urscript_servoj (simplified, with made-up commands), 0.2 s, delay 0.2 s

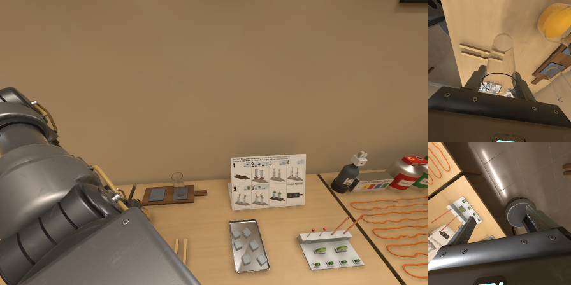R joints 115 49 -123 104 -73 12 21, 505 -394 383, 0 0 -100, -86 -50 0, 110. L joints 14 103 -94 132 4 -16 47, 166 463 208, 25 -23 -94, 66 75 -1, 60. Torso joints 925. Base. Head 41 37. Camera 116 58 856, 60 53 -60, 66 -75 0
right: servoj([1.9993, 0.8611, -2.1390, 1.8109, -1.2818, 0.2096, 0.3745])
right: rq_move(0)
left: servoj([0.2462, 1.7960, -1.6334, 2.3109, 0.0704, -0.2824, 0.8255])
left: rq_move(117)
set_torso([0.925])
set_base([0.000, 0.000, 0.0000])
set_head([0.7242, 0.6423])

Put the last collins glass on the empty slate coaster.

right: servoj([1.9994, 0.8621, -2.1391, 1.8114, -1.2816, 0.2097, 0.3742])
left: servoj([0.3274, 1.8115, -1.3268, 2.1236, -0.2794, -0.0642, 1.0199])
left: rq_move(140)
set_base([0.000, 0.000, -0.0002])
